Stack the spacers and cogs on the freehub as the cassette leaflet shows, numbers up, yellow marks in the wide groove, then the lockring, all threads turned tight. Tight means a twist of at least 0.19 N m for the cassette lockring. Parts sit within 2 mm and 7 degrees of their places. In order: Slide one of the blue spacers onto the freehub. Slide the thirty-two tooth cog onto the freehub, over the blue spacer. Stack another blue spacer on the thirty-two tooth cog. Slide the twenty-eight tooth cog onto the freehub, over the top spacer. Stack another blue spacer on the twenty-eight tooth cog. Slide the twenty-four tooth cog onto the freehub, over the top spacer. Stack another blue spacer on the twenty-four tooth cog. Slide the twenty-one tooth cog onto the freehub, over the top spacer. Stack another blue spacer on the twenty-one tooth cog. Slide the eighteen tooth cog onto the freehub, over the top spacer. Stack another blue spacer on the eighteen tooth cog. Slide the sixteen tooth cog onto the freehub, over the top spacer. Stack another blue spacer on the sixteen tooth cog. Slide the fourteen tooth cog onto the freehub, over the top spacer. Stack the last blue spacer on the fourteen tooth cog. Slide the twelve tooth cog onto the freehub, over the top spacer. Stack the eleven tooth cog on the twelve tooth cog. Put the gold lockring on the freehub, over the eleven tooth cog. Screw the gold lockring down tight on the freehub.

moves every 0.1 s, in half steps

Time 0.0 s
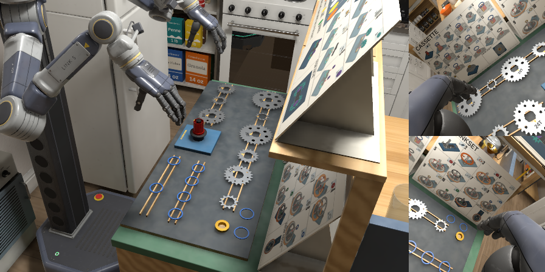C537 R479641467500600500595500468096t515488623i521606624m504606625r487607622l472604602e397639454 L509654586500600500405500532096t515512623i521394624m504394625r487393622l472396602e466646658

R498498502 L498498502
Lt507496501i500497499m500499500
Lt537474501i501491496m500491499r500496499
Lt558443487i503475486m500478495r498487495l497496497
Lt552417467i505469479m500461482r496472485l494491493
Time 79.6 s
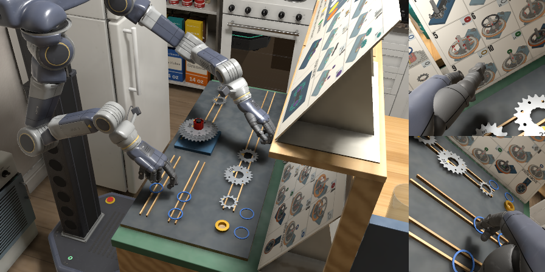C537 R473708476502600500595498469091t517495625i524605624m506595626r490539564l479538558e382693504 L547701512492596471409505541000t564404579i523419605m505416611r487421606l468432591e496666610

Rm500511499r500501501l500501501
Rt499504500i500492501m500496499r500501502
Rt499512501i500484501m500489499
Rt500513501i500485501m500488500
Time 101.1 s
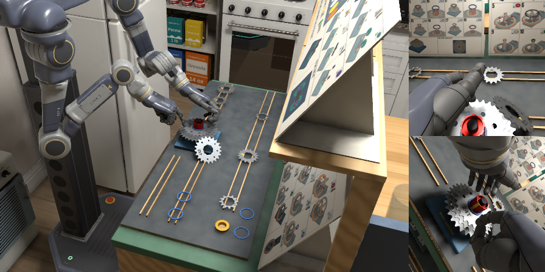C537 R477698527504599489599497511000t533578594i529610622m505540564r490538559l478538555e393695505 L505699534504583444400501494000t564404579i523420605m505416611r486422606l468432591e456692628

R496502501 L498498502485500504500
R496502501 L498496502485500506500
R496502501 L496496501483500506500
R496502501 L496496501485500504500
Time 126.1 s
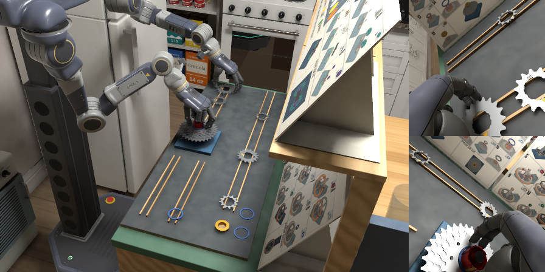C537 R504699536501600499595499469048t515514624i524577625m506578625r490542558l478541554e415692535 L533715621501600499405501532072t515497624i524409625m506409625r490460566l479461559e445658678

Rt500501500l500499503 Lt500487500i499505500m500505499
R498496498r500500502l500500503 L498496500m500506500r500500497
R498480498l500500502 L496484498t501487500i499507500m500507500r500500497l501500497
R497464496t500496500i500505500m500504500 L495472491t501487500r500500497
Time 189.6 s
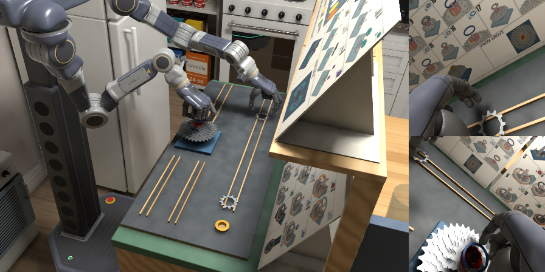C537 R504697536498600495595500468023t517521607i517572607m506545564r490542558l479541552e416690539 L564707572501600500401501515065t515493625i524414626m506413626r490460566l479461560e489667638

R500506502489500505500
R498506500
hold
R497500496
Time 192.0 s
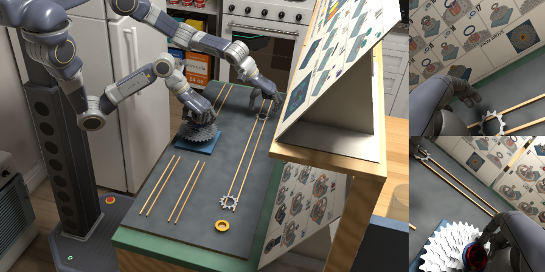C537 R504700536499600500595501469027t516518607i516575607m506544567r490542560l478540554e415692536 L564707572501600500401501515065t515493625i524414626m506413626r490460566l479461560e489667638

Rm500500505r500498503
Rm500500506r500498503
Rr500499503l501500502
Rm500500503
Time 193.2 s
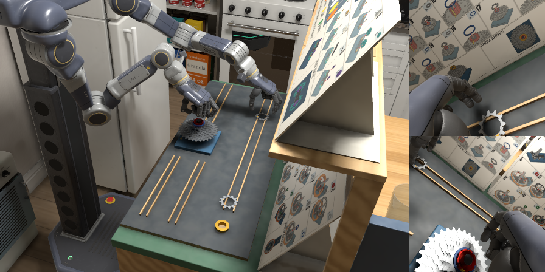C537 R504692536499600500595501469031t516515608i516578607m506543574r490540566l479539560e419689540 L564707572501600500401501515065t515493625i524414626m506413626r490460566l479461560e489667638

R498494498
hold
hold
R502502482e500498502
R509508461500500498500e504500497
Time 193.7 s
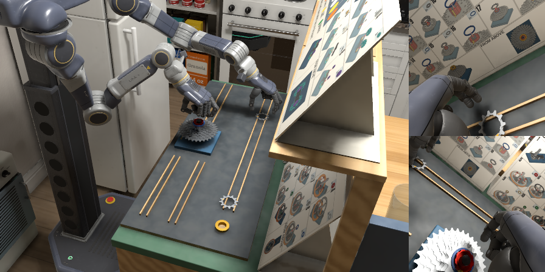C537 R505692534499600500595501469031t516515608i516578607m506543574r490540566l479539560e419689541 L564707572501600500401501515065t515493625i524414626m506413626r490460566l479461560e489667638

R516514436e511502489
R521518412
R525520402 L498498498
R525520402
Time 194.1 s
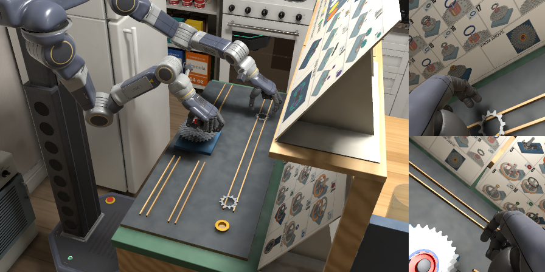C537 R510696517499600500595501469031t516515608i516578607m506543574r490540566l479539560e423689538 L564707572501600500401501515065t515493625i524414626m506413626r490460566l479461560e489667638

R525520402
R525520402
R527520403498500498500
R527520403
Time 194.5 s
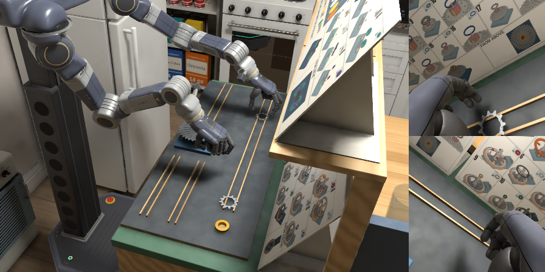C537 R516701495500600500595500469031t516515608i516578607m506543574r490540566l479539560e432687534 L564707572501600500401501515065t515493625i524414626m506413626r490460566l479461560e489667638

R525520402e549482478
R525520402e552478474
R526518405501500496500e551476464
R524518410e547478460
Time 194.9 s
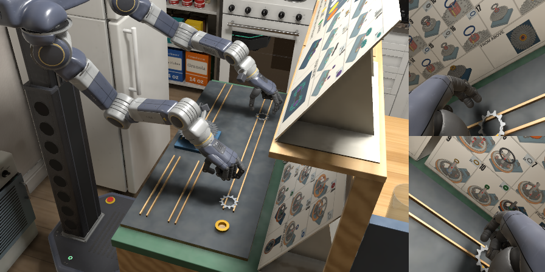C537 R523705474501600500595499469031t516515608i516578607m506543574r490540566l479539560e444682527 L564707572501600500401501515065t515493625i524414626m506413626r490460566l479461560e489667638

R517514430
R512508453
R505502476
hold
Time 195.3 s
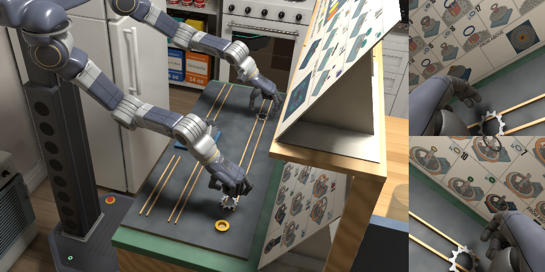C537 R526708462501600500595499469031t516515608i516578607m506543574r490540566l479539560e450679521 L564707571501600500401501515065t515493625i524414626m506413626r490460566l479461560e489668638

R498500502498500500500
hold
hold
Rt501499503i500503506m500500504
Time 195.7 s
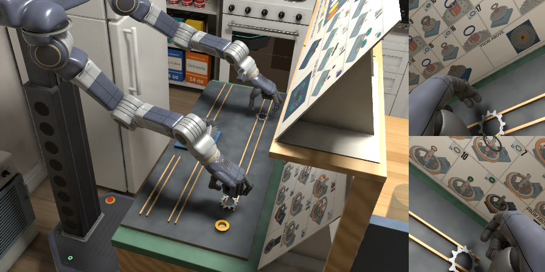C537 R526708462501600499595499469031t516515608i516578607m506543574r490540566l479539560e449680521 L564707572501600500401501515065t515493625i524414626m506413626r490460566l479461560e489667638

Rt502492512i502512515m499505523
Rt501482516i503521517m499528544
Rt498476512i505521510m500552545
Rt499482505i506514502m501553528
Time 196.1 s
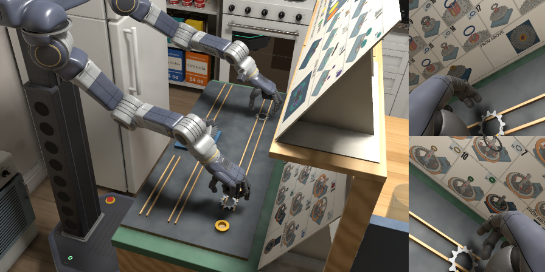C537 R526708462501600499595499469070t517498624i518600625m505566617r490540566l479539560e449680521 L564707571501600500401501515065t515493625i524414626m506413626r490460566l479461560e489667638

Rt499490499i505506499m502539508
Rt499496499m501519500
hold
Rt499501501i501499501m500500499
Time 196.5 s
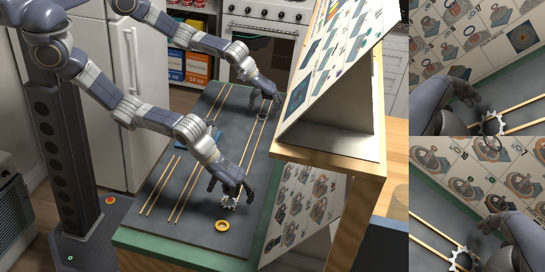C537 R526708462501600499595499469096t515488623i523606624m506606625r490540566l479539560e449680521 L564707571501600500401501515065t515493625i524414626m506413626r490460566l479461560e489667638

Rt500515501i500487501m500489500
Rt500511501i500484501m500488500
Rt500513500i500488500m500487500
Rt500506499m500495500
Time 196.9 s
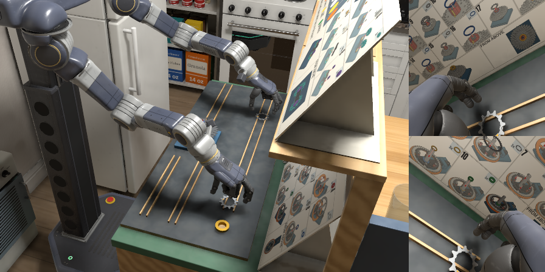C537 R526708462501600499595499469080t515499626i523592625m506596625r490540566l479539560e449680521 L564707571501600500401501515065t515493625i524414626m506413626r490460566l479461560e489667638

Rt500504498i500497500m500495500
Rt500499500i500496500m500496500
Rt500505501i500494500m500493500r500501498l500500498
Rt500501500i500499500m500499500r500501500l500500499
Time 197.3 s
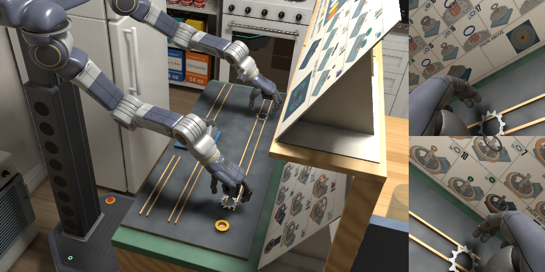C537 R526708462501600499595499469070t515503624i524588625m506589625r490540566l479539560e449680521 L564707571501600500401501515065t515493625i524414626m506413626r490460566l479461560e489667638

R498508500i500501500l500500501
R498522502i500499500m500499500r500500501l500500501
R496528501t500501500m500499500
R496526499t500506500i500496500m500496500r500500499l500500499
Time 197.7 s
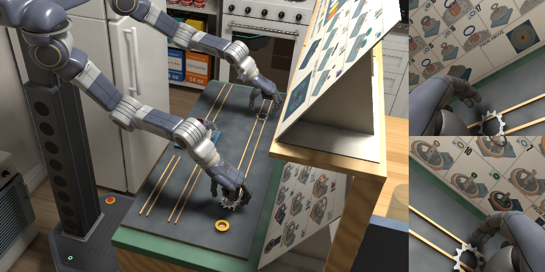C537 R526712463501600499595499469066t515505624i524586625m506587625r490540566l479539560e448681521 L564707571501600500401501515065t515493625i524414626m506413626r490460566l479461560e489667638

R498520500t500501500i500499500m500499500r500499500l501500500
R498510500t500505500i500498500m500497500r500500499
R498504500t500499500i500501500m500501500r500500501
hold
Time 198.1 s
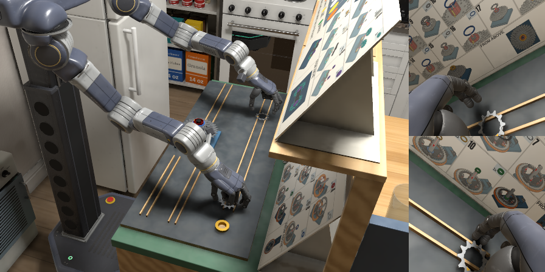C537 R526715463501600499595499469061t515509624i524584625m506585625r490540566l479539560e447682521 L564707571501600500401501515065t515493625i524414626m506413626r490460566l479461560e489667638

Rm500501500
R498500500t500505500i500495500m500495500
Rm500495500
Ri500495500m500495500
Rt500505500i500495500m500495500
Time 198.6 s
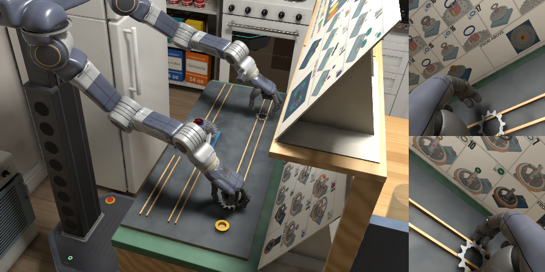C537 R526715463501600500595499469055t515511624i524580625m506581625r490540566l479539560e447682521 L564707572501600500401501515065t515493625i524414626m506413626r490460566l479461560e489667638

Rt500505500i500495500m500495500
Ri500495500m500495500
Rt500505500i500501500m500498500
Rt500505500i500501500m500501500
Rm500501500
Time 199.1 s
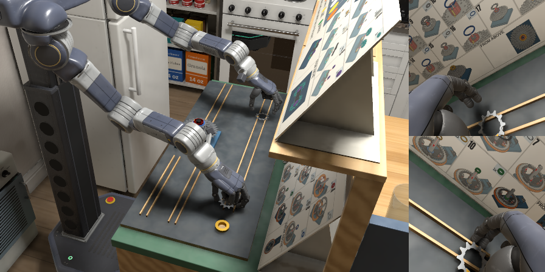C537 R526715463501600500595499469050t515513624i524578625m506578625r490540566l479539560e447681521 L564707572501600500401501515065t515493625i524414626m506413626r490460566l479461560e489667638

Rt500505500
Rt500506500
Rt500501500
Rt501506499i500497499m500497499r500500499l500500499
Rt501510499i500495500m500495499r500500497l500500498
R498498500t501513498i500494499m500494498l500500497
R498486502r500500497
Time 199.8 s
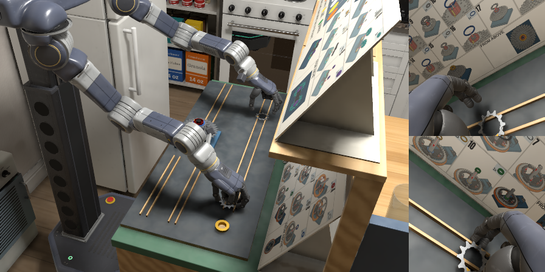C537 R526715463501600500595499469046t515516624i524577625m506577625r490540564l479539557e447682521 L564707571501600500401501515065t515493625i524414626m506413626r490460566l479461560e489667638

R497472510t500512499i499494500m500493499r500500497l501500497
R488466531500498500500i499494500r500500497
R481466556500496500500r500500497l501501498
R476466578500494500500i499494499r500500497l500500498e469512536
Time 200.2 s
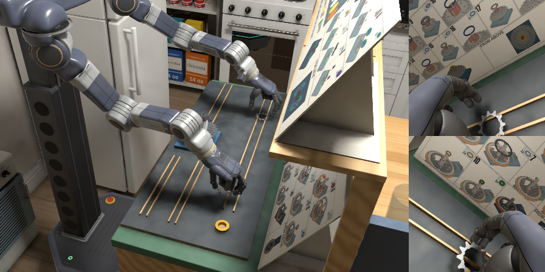C537 R524708469501600499595499470046t515516625i524576626m506577625r490540561l479539555e444683524 L564707571501600500401501515065t515493625i524414626m506413626r490460566l479461560e489667638

R472468589500494500500e463514540
R470468593500494500500t501512498r500501497l500500498
R470470593500492500500
R472470593502492502500
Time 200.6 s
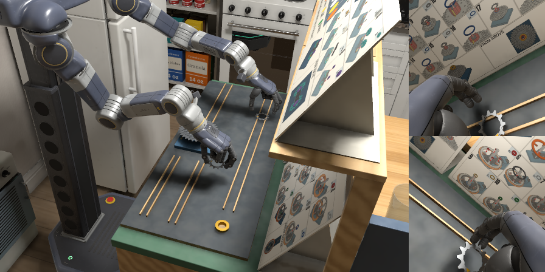C537 R517701492502600499597498476046t515516624i524576625m506577625r490541558l479540552e434687532 L564707572501600500401501515065t515493625i524414626m506413626r490460566l479461560e489667638

R472468593502494502500r499501499l500501499
R470468593500494500500
R470470593502492500500
R470472593502492502500r500501499l500501499e479500524
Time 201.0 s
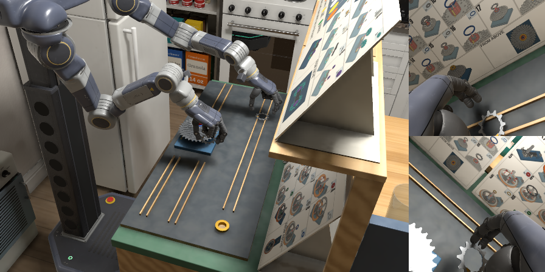C537 R511694513502600499598498481046t515516624i524576625m506577625r490541557l478541552e426689535 L564707572501600500401501515065t515493625i524414626m506413626r490460566l479461560e489667638

R472476593500492502500
R472490595500492500500
R473504587502494500500
R477510566502496502500
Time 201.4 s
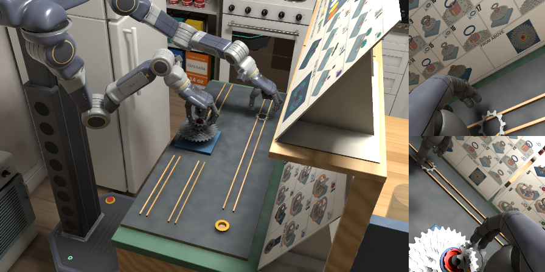C537 R506692531502600499599498486046t515516624i524576625m506577625r490542556l478541551e419690538 L564707572501600500401501515065t515493625i524414626m506413626r490460566l479461560e489667638

R485510540500496500500
R492506519
hold
R498498500502500500500
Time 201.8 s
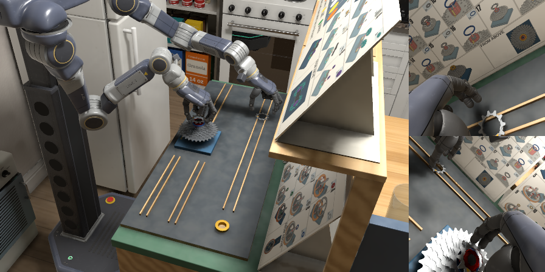C537 R504694537502600499599498487046t515516624i524576625m506577625r490542556l478541551e417691537 L564707572501600500401501515065t515493625i524414626m506413626r490460566l479461560e489667638

hold
R498500500498500502500
R498504500490502501500
R500508502486504500500
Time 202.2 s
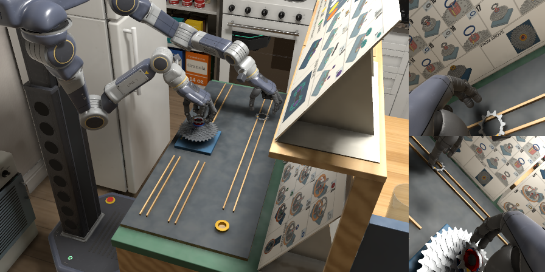C537 R504694537501600495599498486046t515516624i524576625m506577625r490542556l478541551e417691537 L564707572501600500401501515065t515493625i524414626m506413626r490460566l479461560e489667638

R500508502490504501500
R498506500
hold
R497500496
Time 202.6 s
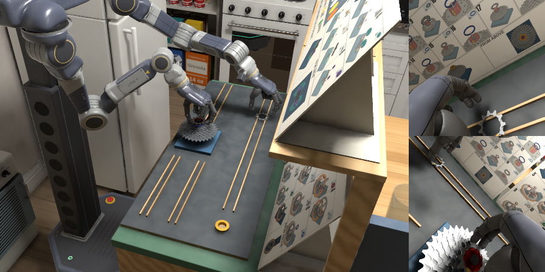C537 R504696537501600492599498485046t515516624i524576625m506577625r490542556l478541551e416691537 L564707572501600500401501515065t515493625i524414626m506413626r490460566l479461560e489667638

R497500496500498500500
R497500496502496500500
R496500498506500499500
R496500498508506497500
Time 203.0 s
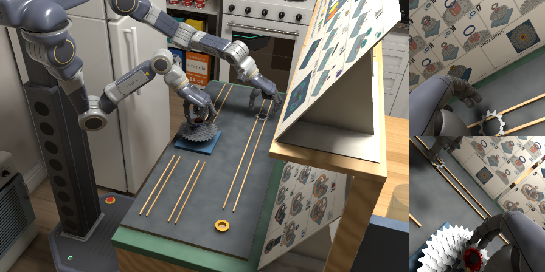C537 R504696536501600495599498485046t515516624i524576625m506577625r490542556l478541551e416691536 L564707572501600500401501515065t515493625i524414626m506413626r490460566l479461560e489667638

R498498498508502497500
R498498498508496499500
R498500498506498499500
R498502498504500501500
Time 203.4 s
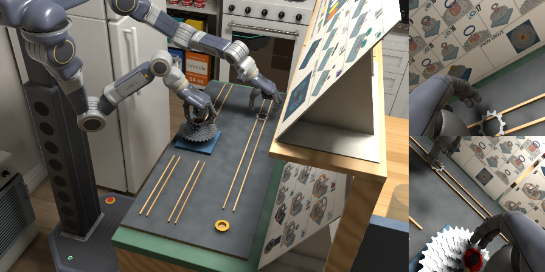C537 R504696536502600500599498485046t515515624i524576625m506576625r490542556l478541551e415692535 L564707572501600500401501515065t515493625i524414626m506413626r490460566l479461560e489667638

R496500499502502500500
hold
R498500500
hold
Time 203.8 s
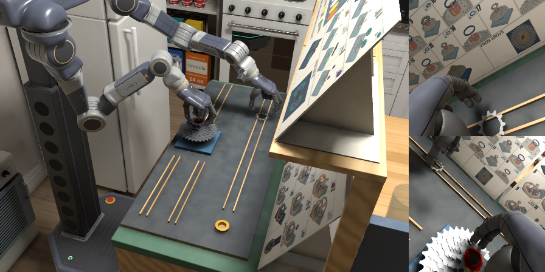C537 R504696537502600500599498485046t515515624i524576625m506576625r490542556l478541551e415692535 L564707572501600500401501515065t515493625i524414626m506413626r490460566l479461560e489667638

hold
hold
R498502500
hold
hold
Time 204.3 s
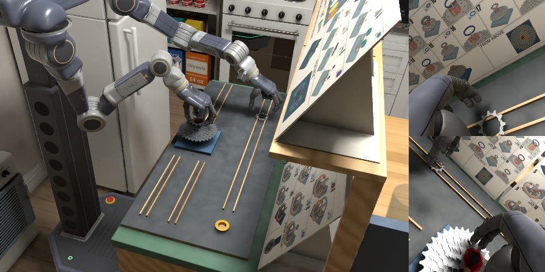C537 R505696537502600500599498485046t515515624i524576625m506576625r490542556l478541551e415692535 L564707572501600500401501515065t515493625i524414626m506413626r490460566l479461560e489667638

L496512498
L496526498500502500500t500497500i500503500m500503500
L496528498i500501500m500502500l500500499e496504499
L498522500t501493500i500503500m500504499r500500498l500500498
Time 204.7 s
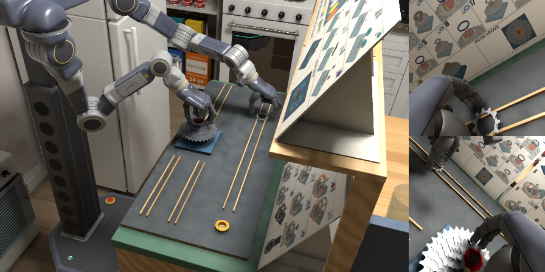C537 R505696537502600500599498485046t515515624i524576625m506576625r490542556l478541551e415692535 L564712571501600500401501516061t515492625i524415626m506415626r490460566l479461560e488669638

L498514500t500500499i500501500m500501500r499500500l501500500
L498508500t500496500i500503500m500503500r500500499l501500500
L498502500t500501500i500501500m500499500r500500501l500500501
Lm500500499
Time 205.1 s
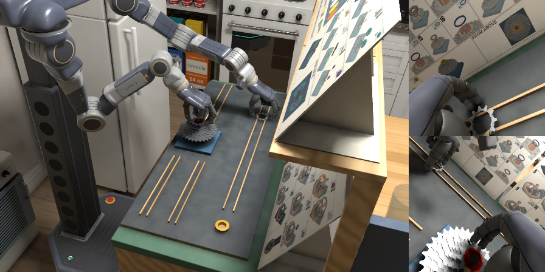C537 R505696537502600500599498485046t515515624i524576625m506576625r490542556l478541551e415692535 L564714571501600500401501516056t515488625i524417626m506417625r490460566l479461559e488669638

Rt501510499i500496499m500496499r500501500 Lt500497500i500504500m500505500
Rt500503500i500499500m500499500 Lt500496500i500505500m500505500
Rt500499500i500501500m500501500r500499500
Rt500498500i500502500m500502500r500499500 Lt500496500i500505500m500505500
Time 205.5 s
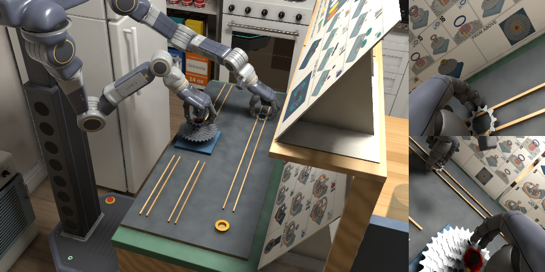C537 R505696537502600500599498485049t515514624i524577625m506577625r490542556l478541551e415692535 L564714571501600500401501516048t515485625i524422626m506422625r490460566l478461560e488669638

Rt500497500i500503500m500503500 Lt500496500i500505500m500505500
Rt500496500i500505500m500505500 Lt500496500i500505500m500505500
Rm500505500r500500503l500500503 Lt500501500i500501500m500505500
Ri500503500m500503500r500499504l500499503 Lt500496499i500502499m500501499
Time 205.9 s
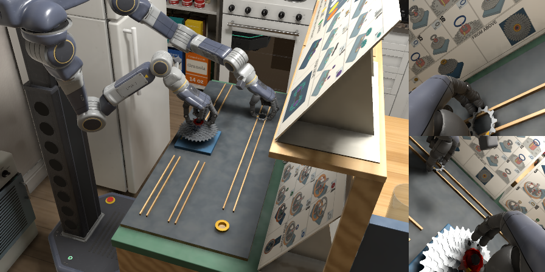C537 R505696537502600500599498485057t514510624i524582625m506582625r490542558l478541552e415692535 L564714571501600500401501516044t515485625i524425626m506426626r490460566l478461560e488669638

Rt501500500r500499508l501498506 Lt500491499i499504499m500502499r500500498l501500498
Rl500499504 Lt501486498i499505499m500503499r500500497
R496496498l500500503 Lm500504499l501499497
R497480496t500501500r500500502l500500502 L496484498i500507499m500506499r500500497
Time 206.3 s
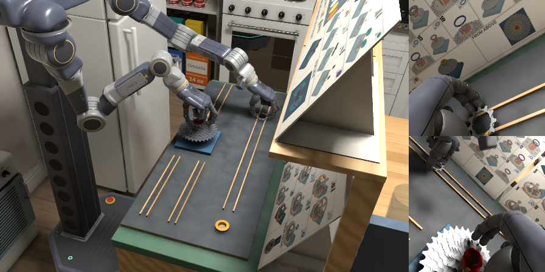C537 R504696536502600500599498485058t515510624i524582625m506583625r490541564l478540557e415692535 L564714571501600500401501516042t515482624i524425625m506425625r490460563l479461557e488669638

R499468490500498500500t500501500r500500502l501499503 L491470495r500500497l501500497
R504476466500494500500i500499500m500499500l501500501e522490515 L470464484500504500500l500500498
R508494438500490500500t500501500l501500501e522496501 L445464471500510500500i499507499r500500497l500500498
R509508412500488500500e524500487 L425464456500514500500l500500498
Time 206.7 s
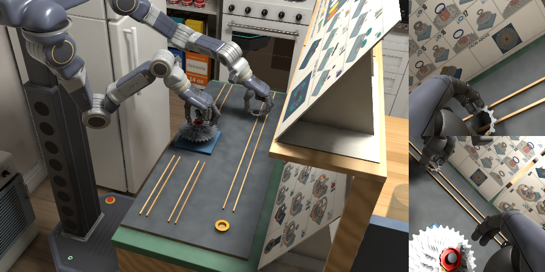C537 R506692527501600500600499490056t515511624i524582625m506582625r490541566l479540559e420690537 L556706567502600500402502521042t515483624i524425625m506426625r490460560l479460554e488669639

R511516397500486500500e531498482 L416464449500516500500
R514518393500484500500 L412464448500516500500r500499497l500499498
R516518393500482500500 L410464448500516502500e505498489
R516518393500484500500 L410464450500516502500e512494483
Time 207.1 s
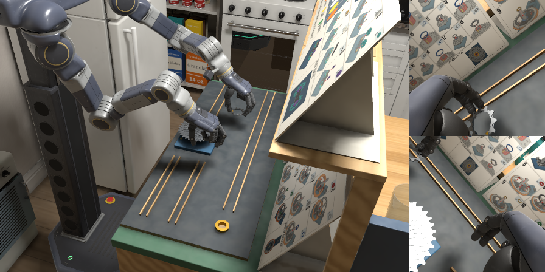C537 R510696506501600501600499501056t515511624i524582625m506582625r490541566l479539559e428689533 L539699557502600499405502531042t515483624i524425625m506426625r490459557l479460552e487670637

R514520393500484500500 L412464450502516500500
R514520393498484500500 L412464448502516500500r499499499l500499499
R514518393498484498500 L410468448500516500500
R514518393498484498500 L410482450500516502500e513498461
